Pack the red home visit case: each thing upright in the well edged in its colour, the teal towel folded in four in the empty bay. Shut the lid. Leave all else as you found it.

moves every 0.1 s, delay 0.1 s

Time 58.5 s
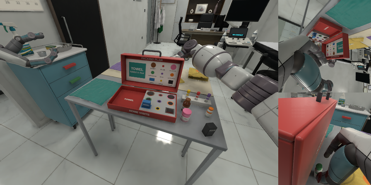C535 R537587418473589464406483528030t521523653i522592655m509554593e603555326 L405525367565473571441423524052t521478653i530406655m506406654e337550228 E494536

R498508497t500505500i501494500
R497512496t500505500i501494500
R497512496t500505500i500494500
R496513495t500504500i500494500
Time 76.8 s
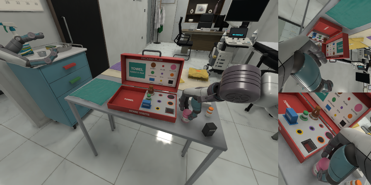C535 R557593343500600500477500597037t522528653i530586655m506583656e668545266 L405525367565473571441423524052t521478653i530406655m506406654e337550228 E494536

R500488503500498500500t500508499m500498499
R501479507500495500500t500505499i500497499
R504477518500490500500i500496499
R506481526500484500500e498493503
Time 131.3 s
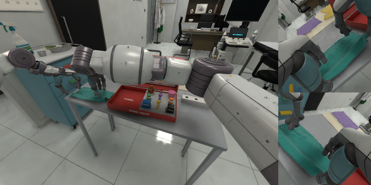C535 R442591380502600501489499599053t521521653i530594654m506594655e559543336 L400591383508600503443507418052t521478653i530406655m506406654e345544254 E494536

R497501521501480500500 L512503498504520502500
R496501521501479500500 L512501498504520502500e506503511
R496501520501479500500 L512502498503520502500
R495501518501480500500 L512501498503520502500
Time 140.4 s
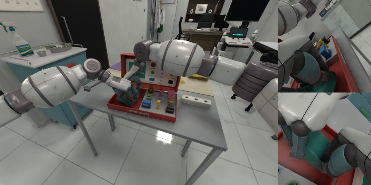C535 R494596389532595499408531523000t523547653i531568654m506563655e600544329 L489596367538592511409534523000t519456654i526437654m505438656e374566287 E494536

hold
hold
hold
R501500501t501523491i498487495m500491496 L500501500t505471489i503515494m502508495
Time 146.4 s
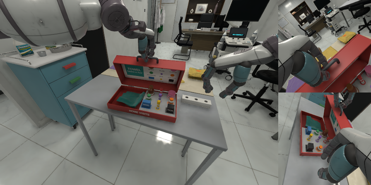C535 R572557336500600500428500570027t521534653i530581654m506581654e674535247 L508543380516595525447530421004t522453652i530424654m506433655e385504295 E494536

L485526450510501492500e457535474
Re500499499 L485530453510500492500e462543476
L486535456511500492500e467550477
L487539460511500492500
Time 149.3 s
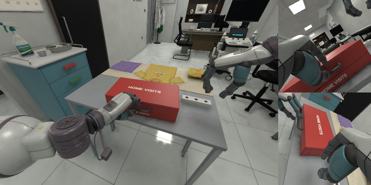C535 R572557336500600500428500570027t521534653i530581654m506581654e674535248 L495583337537575554458566438013t522453652i530414656m505425655e351559261 E494536

L502469501487500510500i500497500e509469521
L501476501490500507500i499500500e509475516
L501486500494500504500i500502500e506484510
Lt500502501i500503500
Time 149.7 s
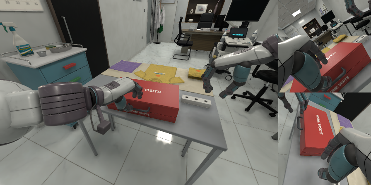C535 R572557336500600500428500570027t521534653i530581654m506581654e674535248 L494572336527588540451548428036t522468653i530409655m506414655e354545269 E494536

Li500503500
Lt500501500i500503500
Li500503500
hold
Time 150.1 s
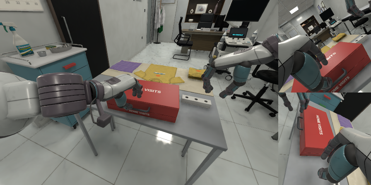C535 R572557336500600500428500570027t521534653i530581654m506581654e674535248 L494570336526589538450546426036t522470653i530413655m506414655e354543270 E494536

hold
hold
hold
hold
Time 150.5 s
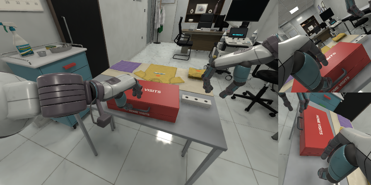C535 R572557336500600500428500570027t521534653i530581654m506581654e674535248 L494570336526589538450546426035t522470653i530415655m506414655e354543270 E494536

hold
hold
hold
hold
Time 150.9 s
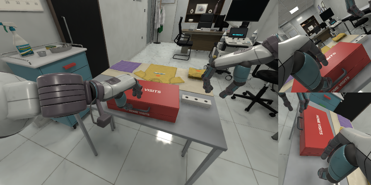C535 R572557336500600500428500570027t521534653i530581654m506581654e674535248 L494570336526589538450546426035t522470653i530415655m506414655e354544270 E494536

done
